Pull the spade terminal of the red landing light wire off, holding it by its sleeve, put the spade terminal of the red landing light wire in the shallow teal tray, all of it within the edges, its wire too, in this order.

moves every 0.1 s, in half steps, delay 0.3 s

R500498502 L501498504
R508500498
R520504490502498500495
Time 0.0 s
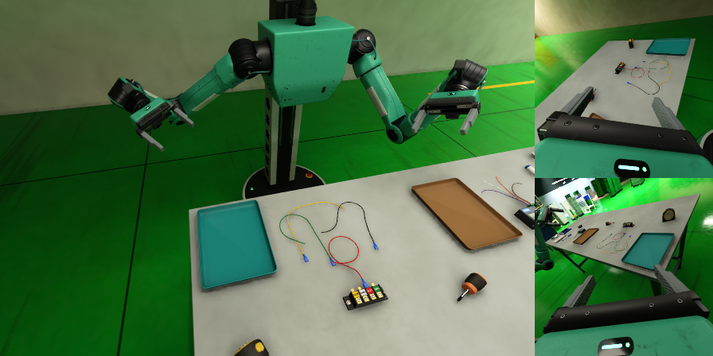C543 R434608407578538451441519421110e399642508 L616594396444542429443542570110e647649485

R537508479506496499500 L502498502
R549512468510496498492
R565516459512496498500
R578520450512496500495
R587522444512496500500
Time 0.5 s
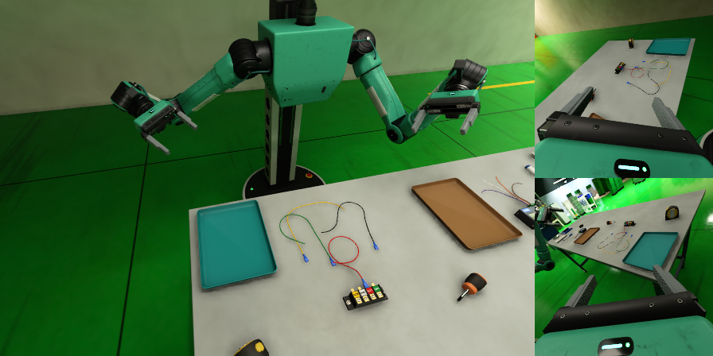C543 R441610402580540454443523421098e397640504 L616594396444543429443542570110e647649485

R589522442512496500494
R589522444513498502500
R589522444511500502494
R591520444509502504500
R591520444507502505495
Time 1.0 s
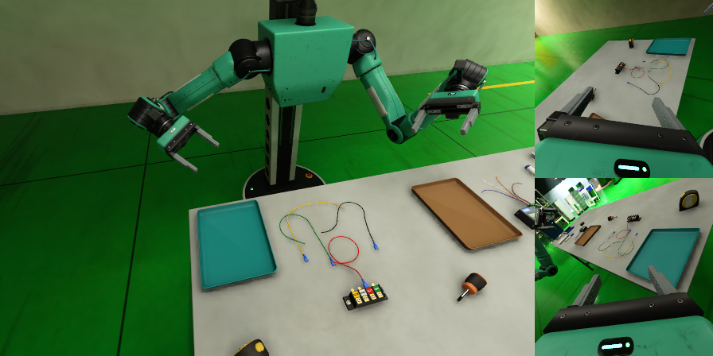C543 R462617388581545462446533422087e392630489 L616594396444543429443542570110e647649485

R580516450505504505500e485404421
R561514460505506505500
R549510470503506506500
R544508473503504504494e516486448
R550510466503506506500e542554441
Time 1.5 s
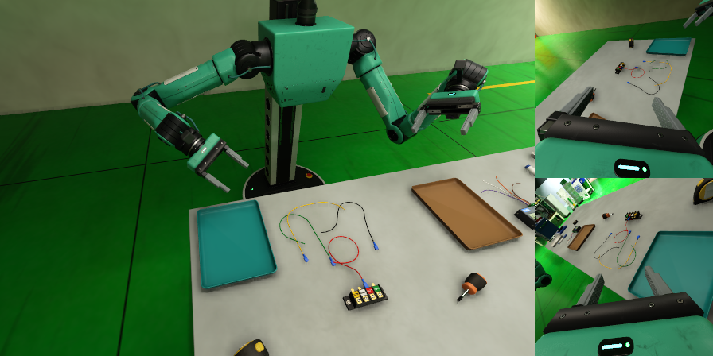C543 R483623374578551464443536426076e388609469 L616594396444543429443542570110e647649485

R563514459503508506500e564588429
R574514453502508508494e574580420
R581516448502510510500
R589514444502514512494
R591516444501516514500
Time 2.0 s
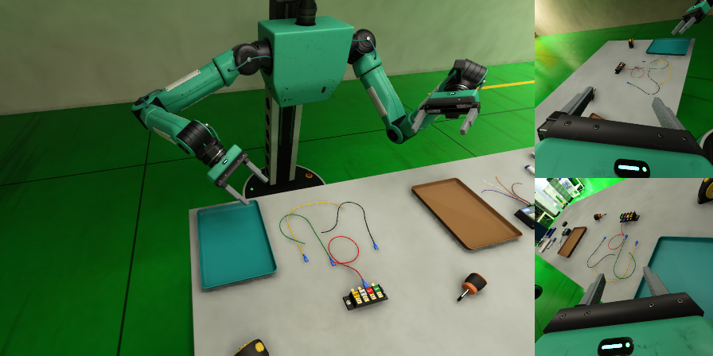C543 R498627364574556462438535430064e399618453 L616594396444543429443542570110e647649485

R589516444499518516494
R589516444499520516500
R589514444499522516495
R589514444497524517500
R587514444495526517494
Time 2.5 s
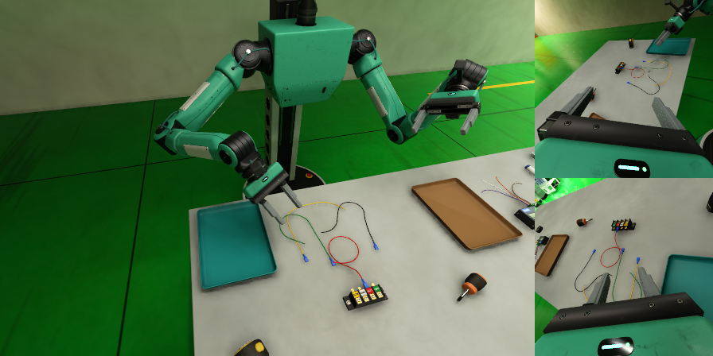C543 R521632348560565454425527440052e423628432 L616594396444543429443542570110e647649485

R587514446495528517500
R582514449495530517496
R573512455495528517500
R560508464495524515497
R547506470496520513500
